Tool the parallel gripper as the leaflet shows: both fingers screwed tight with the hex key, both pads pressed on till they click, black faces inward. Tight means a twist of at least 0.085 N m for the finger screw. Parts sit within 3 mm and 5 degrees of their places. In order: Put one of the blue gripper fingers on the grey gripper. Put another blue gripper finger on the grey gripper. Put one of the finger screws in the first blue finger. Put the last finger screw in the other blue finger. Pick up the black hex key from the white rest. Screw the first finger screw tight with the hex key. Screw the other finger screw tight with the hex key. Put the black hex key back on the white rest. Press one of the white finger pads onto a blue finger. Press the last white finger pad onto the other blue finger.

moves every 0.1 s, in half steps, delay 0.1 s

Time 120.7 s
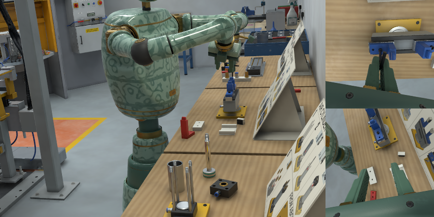C517 R551593672505579561591521465042e478565641 L567611741498600500440499420005e586566811

L499502504501608498500
L500500503500608500500
L499500502500608500500e493542487
L499500502500600500500e495526491
L497502500500564500500
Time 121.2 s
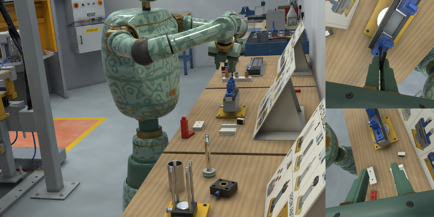C517 R551593672505579561591521465042e478565641 L567611741500600502400500507004e585575809

hold
L497500500502504501500
hold
hold
L499488502499494502500
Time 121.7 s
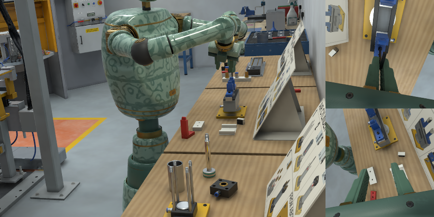C517 R551593672505579561591521465042e478565641 L567612741501600502406500535004e585576808

L500478500499486502500
L498472499496478499500
L497476500492466497500
L497486500494436498500
L499494502497406500500
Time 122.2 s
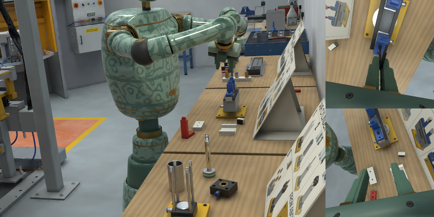C517 R551593672505579561591521465042e478565641 L567607741502600499402502519004e585572809

L500498500499394502500
L500498500499392502500
L500498500499390502500
L500498500499390502500
L500498500499390502500
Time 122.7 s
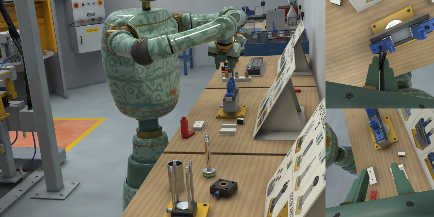C517 R551593672505579561591521465042e478565641 L567606741502600499428500431004e586561812

L499498502499390502500
L499498502499392502500e496466505
L500498500499392502500
L500498500499390502500
L498498499499390502500
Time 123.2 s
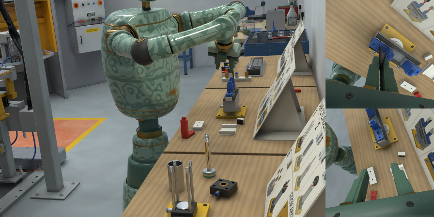C517 R551593672505579561591521465042e478565641 L567606741502600499521498402004e585550813

L497498500499390502500
L500498500498390503500
L500498500498390503500
L500498500498390503500
L499498502499392502500
